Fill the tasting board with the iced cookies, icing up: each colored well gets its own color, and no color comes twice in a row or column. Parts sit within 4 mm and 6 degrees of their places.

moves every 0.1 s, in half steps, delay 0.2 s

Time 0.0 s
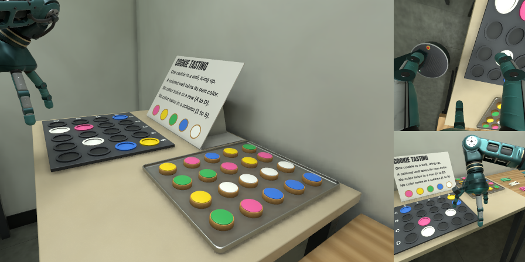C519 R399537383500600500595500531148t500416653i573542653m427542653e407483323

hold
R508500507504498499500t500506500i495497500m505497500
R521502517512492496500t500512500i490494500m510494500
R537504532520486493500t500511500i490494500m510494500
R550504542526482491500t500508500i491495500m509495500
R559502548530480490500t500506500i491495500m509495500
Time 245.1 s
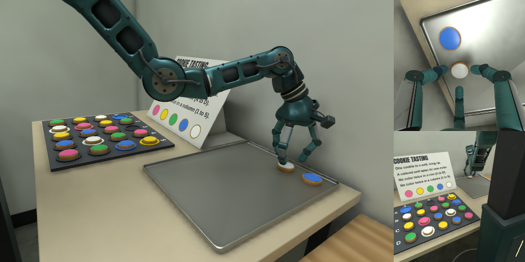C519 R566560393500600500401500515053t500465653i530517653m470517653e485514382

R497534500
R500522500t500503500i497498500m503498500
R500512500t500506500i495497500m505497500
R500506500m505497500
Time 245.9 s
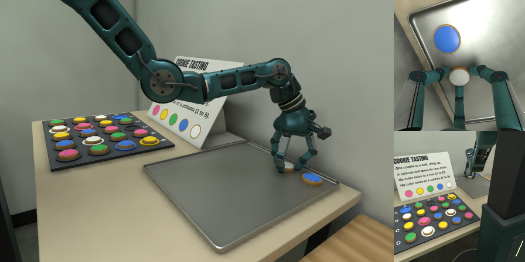C519 R565567393500600500401500515042t500471652i525514652m475515652e484515381

R500488500
R500478500
R500468500
R500466500
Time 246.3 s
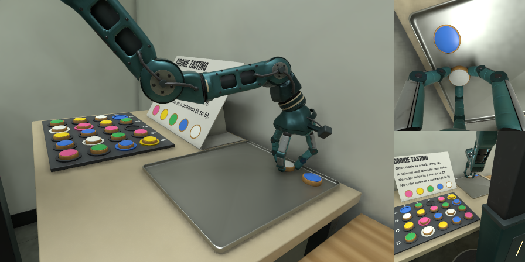C519 R565565393500600500401500515040t500472652i524514652m475514652e484514381

R500476500
hold
hold
hold
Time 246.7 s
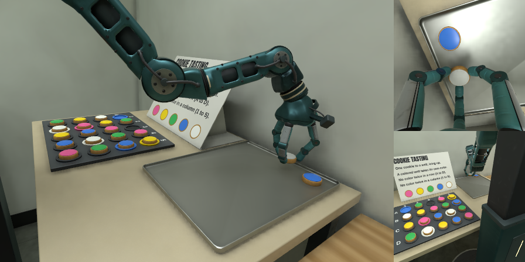C519 R565560393500600500401500514040t500472652i524514652m475514652e484514381

R490494500
R474486499
R449484496500498500500
R428486495500496500500
R407488493498494501500
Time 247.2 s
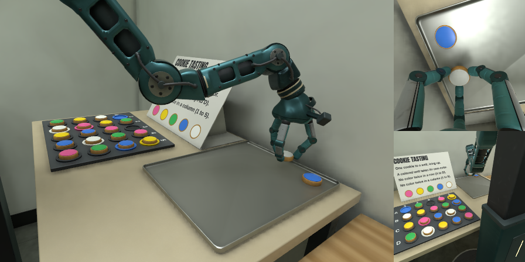C519 R562558392500600500401500514040t500472652i524514652m475514652e483515381

R394488496500494503500
R386488496500494503500
R386490499501494502500
R385494504500492503500
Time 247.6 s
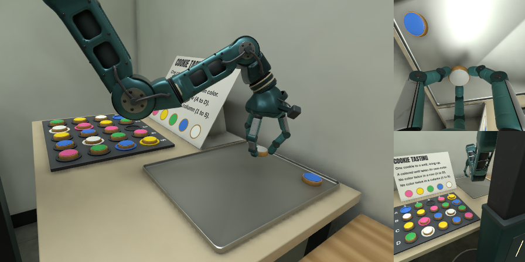C519 R540555391501600500401501510040t500472652i524514652m475514652e464526378

R386496509500490503500
R387496520500488503500
R390496531501486502500
R396496544500482503500
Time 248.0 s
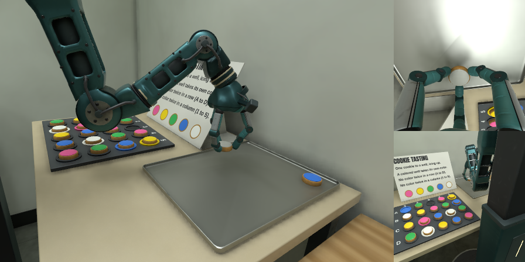C519 R517554393500600500400500504040t500472652i524514652m475514652e447532375

R401498555500480503500
R407500566501478502500
R411500571501476502500
R413500574501472502500
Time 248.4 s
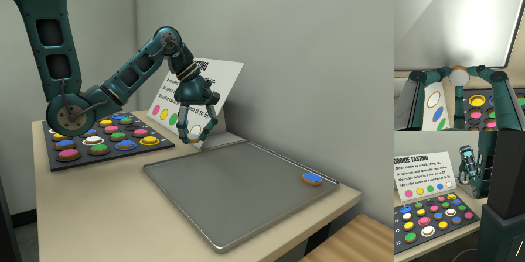C519 R496553403500600500400500490040t500472652i524514652m475514652e434534372

R415502577500472503500
R415504580501472502500
R417504583501472502500
R419506582501472502500
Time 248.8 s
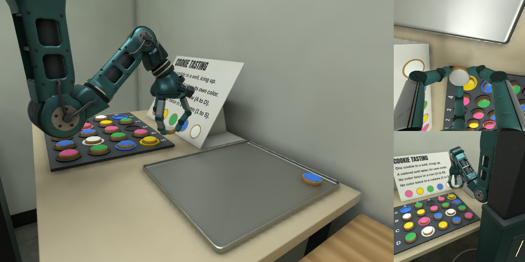C519 R481553416500600499404500474040t500472652i524514652m475514652e430534370

R420508583501472502500
R419512585501472502500
R420514583501474502500
R427518576501478502500
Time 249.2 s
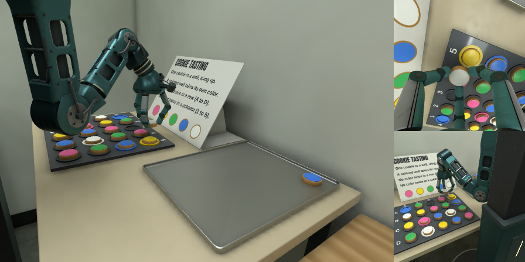C519 R462555434501600499412501453040t500472652i524514652m475514652e432534373

R438520567501482502500
R452522552501486502500
R463524538501490502500
R480522523501494502500
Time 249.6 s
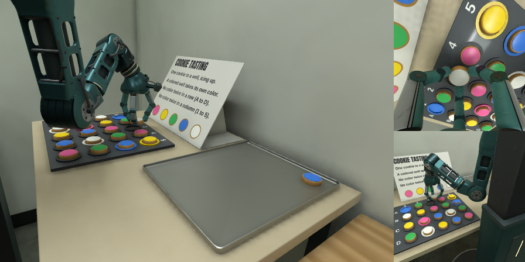C519 R449559448501600499419500442040t500472652i524514652m475514652e431533380

R490518513
hold
R498504501501500502500
hold
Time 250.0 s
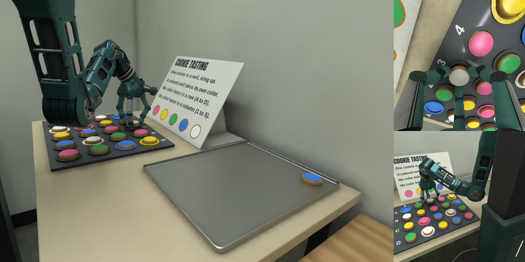C519 R446562451500600500420500440040t500472652i524514652m475514652e431533381

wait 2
R500502497
R502504496
R500508497
R499508498t500506498i493495497m507495497
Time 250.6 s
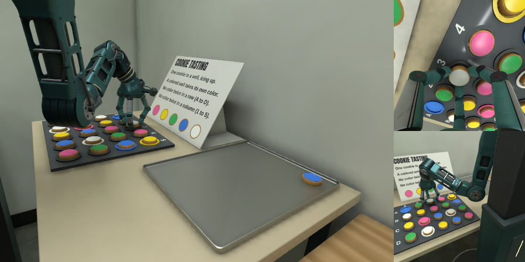C519 R446563451500600500420500440040t500472652i524514652m475514652e431533380

R500506500t500502499i497498499m503498499
Rt500499500i501500500m499500500
Rt500499500i501501500m499501500
Rt500498500i502501500m498501500
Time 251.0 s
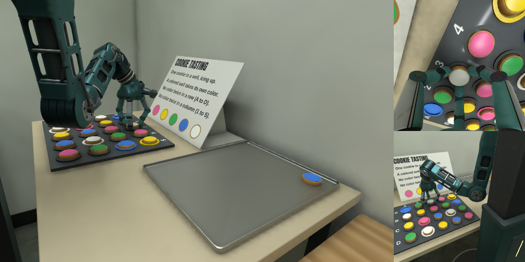C519 R446564451500600500420500440041t500471652i525514652m475515652e431533380

Rt500498500i502501500m498501500
Rm498501500
hold
Rt500498500i501501500m497502500
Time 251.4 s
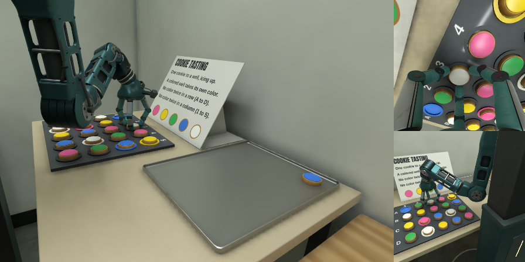C519 R446564451500600500420500440045t500469652i527516652m473515652e431533380

R500496500i502501500
R500492500t500498500i502501500
R500484500
R502476496t500499500
R513472485500504500500
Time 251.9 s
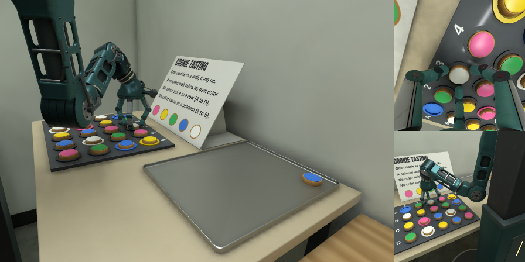C519 R446563451500600500420500440051t500466652i529517652m470517652e431533380

R531470469500508500500m500500501
R554474446500514500500i501500500
R571480428500520500500
R579486419499526498500
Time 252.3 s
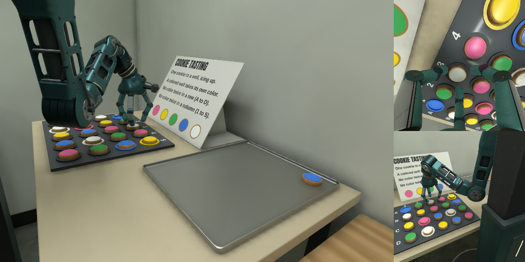C519 R450557446500600500418500442052t500466652i529517652m470517652e432533378

R583490417499526498500
R583492417499528498500
R583494417497528500500
R585496417499530498500
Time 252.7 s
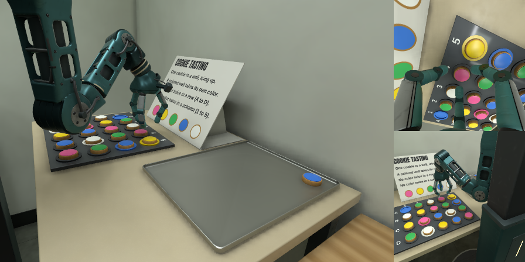C519 R467554430500600501409500458052t500466652i530517652m470517653e431534371

R588498418499530498500
R588500421499530498500
R590500424499528498500
R593500427499526498500
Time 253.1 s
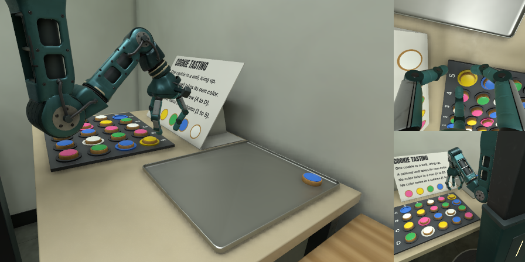C519 R484554413499600501403499477052t500466652i530517652m470517653e431534370

R597502429499524498500
R602502435498522497500
R606502442498522497500
R609502452499518498500
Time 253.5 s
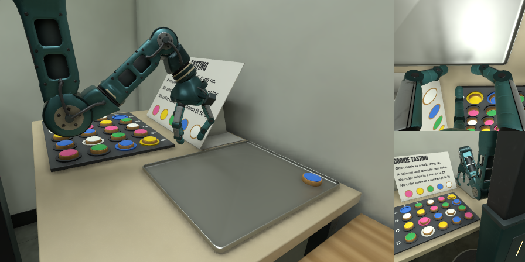C519 R503554398499600501400499495052t500466652i530517652m470517653e439533374

R613504457499516498500
R613504464499514498500
R614504468499512498500
R617504472499510498500
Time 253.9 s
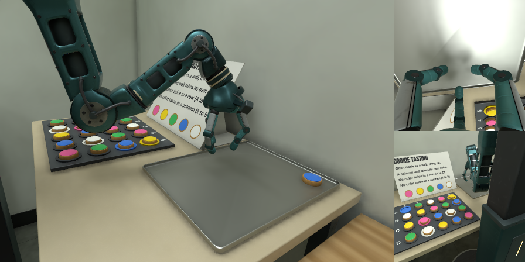C519 R525555389499600500400499508052t500466652i530517652m470517653e455530376

R619506475499510498500
R619508477499510498500
R617510479500508497500
R607510482500508497500
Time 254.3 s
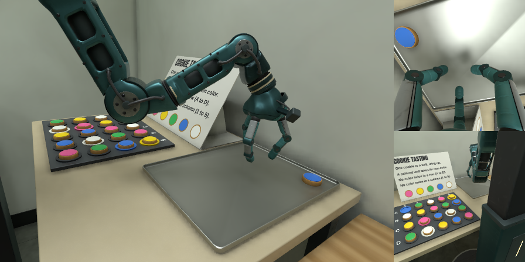C519 R549556383499600500401499516052t500466652i530517652m470517653e474522376

R593510484500506497500
R576510487499504496500
R560510492499504496500
R538510497
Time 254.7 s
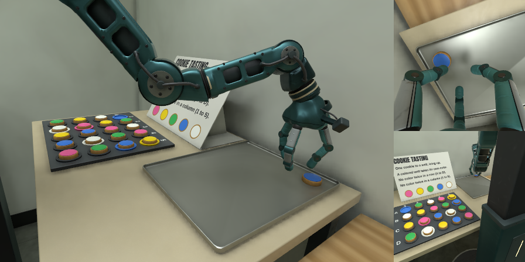C519 R569558379499600500402499521052t500466652i530517652m470517653e489511376

R523510500
R510506500
R504502502500500500500
R500500500
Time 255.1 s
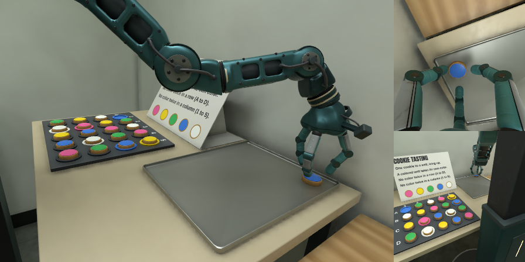C519 R576560378500600500402500522052t500466652i530517652m470517653e494506376

hold
hold
R500516503
R500530503
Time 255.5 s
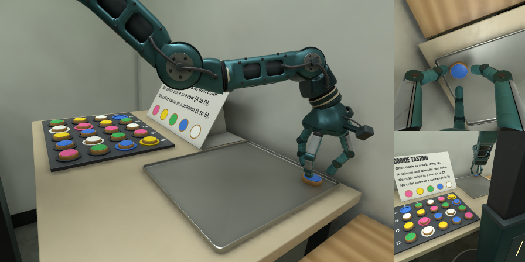C519 R577560378500600500402500522052t500466652i530517652m470517653e494506376

R500532503
R501524502t500502500i498499500m503498499
Rt500504500i496498500m505497499
R500506500t500504500m504497500
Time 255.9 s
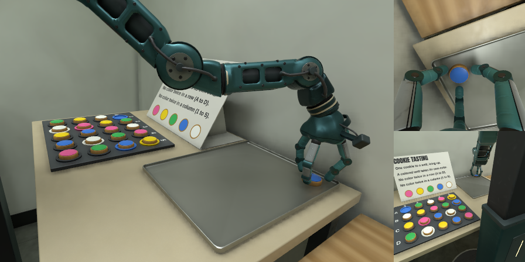C519 R577566378500600500402500522052t500466652i530517652m471517653e494506376

Rt500504500i496498500m503498500
Rt500501500
Rt500504499i494496498m506497498
R500498500t500508497i490494496m510494496
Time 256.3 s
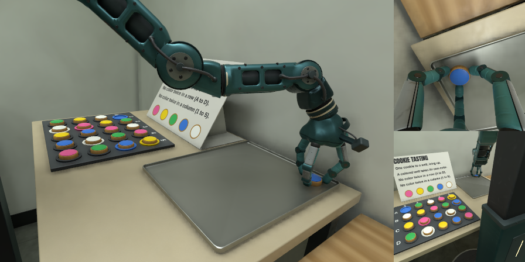C519 R577567378500600500402500522043t500470652i526515652m475515652e494506376

R500490500m510494496
R500478500
R500468500
R500466500
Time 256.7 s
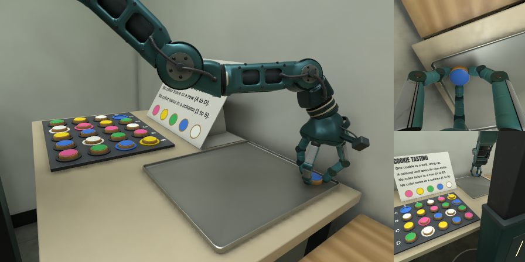C519 R577565378500600500402500522040t500471652i525514652m476514652e494506376

R500476500
hold
hold
hold
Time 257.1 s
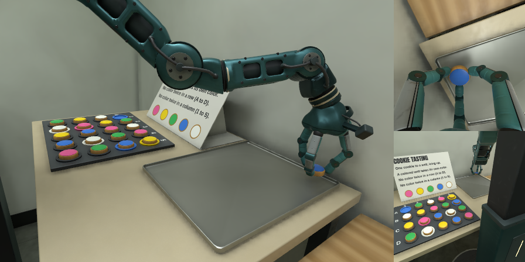C519 R577560378500600500402500522040t500471652i525514652m476514652e494506376

R487494503
R472488506500498500500
R449486509500496500500
R428486512500494500500
R407490516500494500500
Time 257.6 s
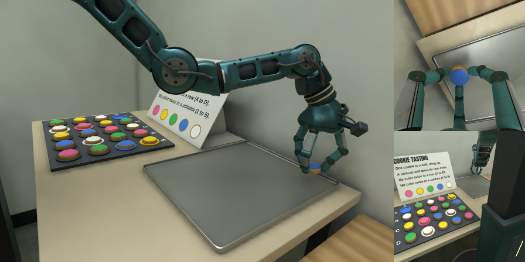C519 R571558379500600500402500521040t500471652i525514652m476514652e489511376

R395490520500492500500
R389492522500490503500
R385492524500490503500
R385494524500490503500
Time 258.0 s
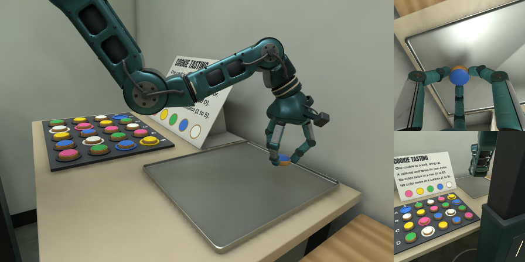C519 R551556383501600500401501515040t500471652i525514652m476514652e472523376

R387494526500488503500
R390494531500488503500
R391496535501486502500
R392498542501484502500
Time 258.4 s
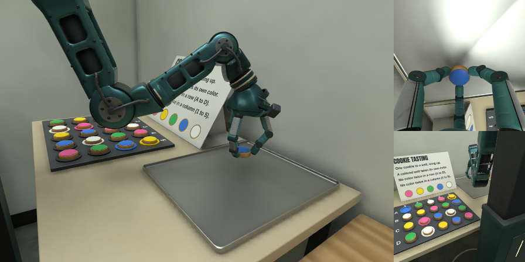C519 R528554388501600500400501507040t500471652i525514652m476514652e454530376

R395498547500482503500
R400498556500480503500
R404498563500478503500
R408500570501476502500
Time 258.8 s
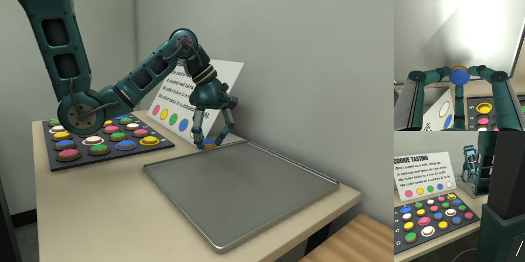C519 R506554397501600500400501495040t500471652i525514652m476514652e439533374

R410500573501474502500
R414500578501472502500
R416500581501470502500
R417500583501470502500
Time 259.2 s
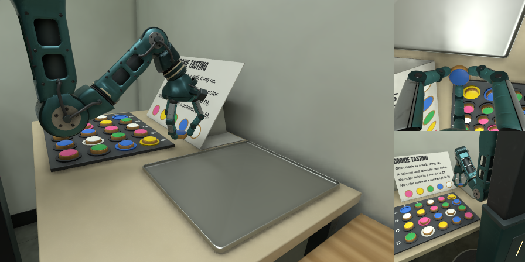C519 R490553410501600500402501480040t500471652i525514652m476514652e432534371

R419500585501470502500
R421502588501472502500
R422504589500472503500
R422504589500472503500
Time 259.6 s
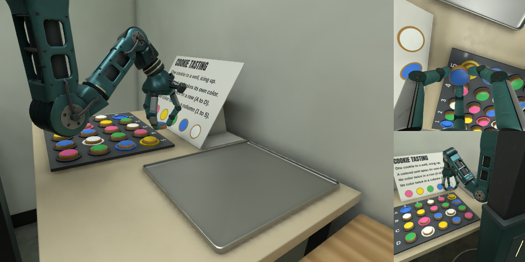C519 R471553428501600499409501457040t500471652i525514652m476514652e432534372

R424504588501474502500
R422504589502476503500
R423504591501476502500
R423506591501476502500
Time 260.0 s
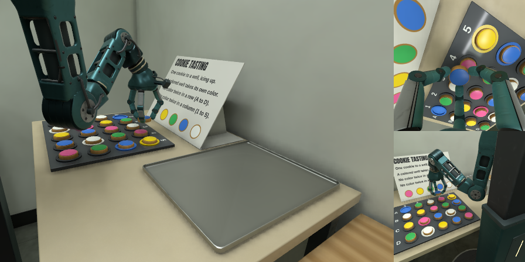C519 R457554444501600499418500443040t500471652i525514652m476514652e433533379

R425508590501478502500
R425510590501482502500
R425512587501482502500
R432516579503484500500
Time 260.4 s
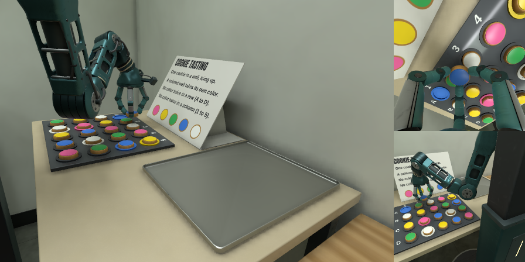C519 R439556464500600499429500430040t500471652i525514652m476514652e430530395

R442518569503486500500
R454520555501490502500i491494497m508494497
R466520541501494502500m508494497
R478520524501496502500m508494497
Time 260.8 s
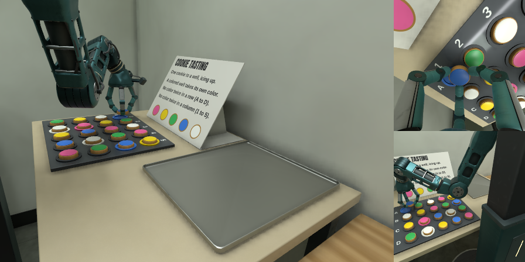C519 R427559478501600499436500423040t500471652i525514652m476514652e425526405

R491516512m508494497
R498510504m508493497
Rm508493497
Rm508493496
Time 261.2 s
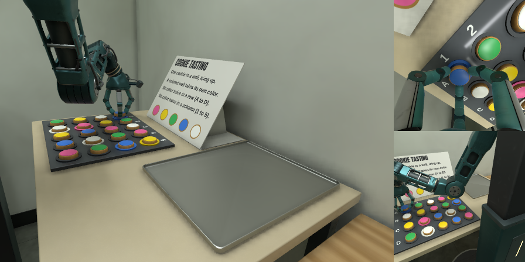C519 R424563482500600499438500422040t500471652i525514652m476514652e424525406

Rm508493496
Rm508493496
Ri491494496m508493497
Ri491494496m508493497
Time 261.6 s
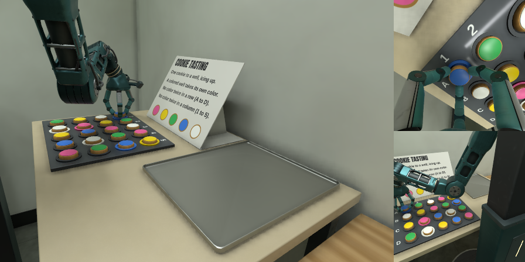C519 R424563482500600500437500422040t500471652i525514652m476514652e424525406

Rm508493497
Rm508493497
R500500497i492494497m508493497
R500502497i492494497m508493497
R500506497i492494497m508493496
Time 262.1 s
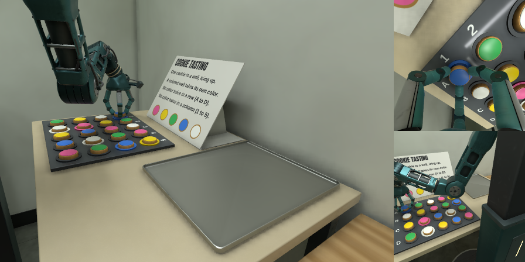C519 R424563482500600500437500422040t500471652i524514652m476514652e424525406

R500508500t500505498i494496497m506495497
R500506500t500502499i498498499m502498499
Rt500499500i501500500m499500500
Rt500499500m499501500
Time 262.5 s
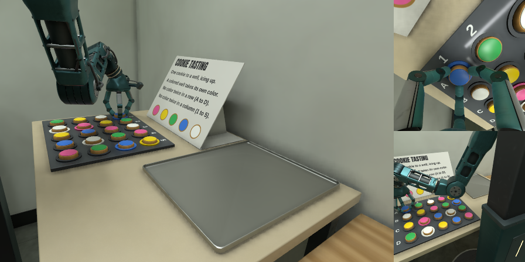C519 R424564481500600500437500422040t500471652i525514652m476514652e424526406

Rt500498500i502501500m498501500
hold
Rt500498500i503501500m498501500
R500496500m497502500
R500492500m497502501
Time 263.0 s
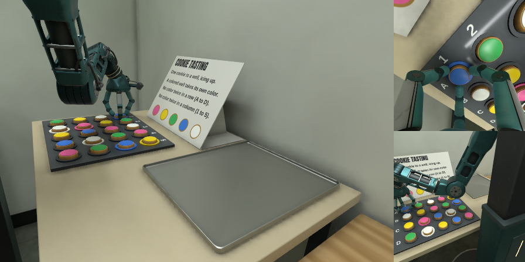C519 R424564481500600500437500422045t500468652i527515652m474515652e424526406

R500482500t500499500i501501500m497502500
R500476497t500497500i503502500m496502500
R502464493500496500500t500491501i508505501m492505501
R506452488500492500500t500486501i512507501m488507501
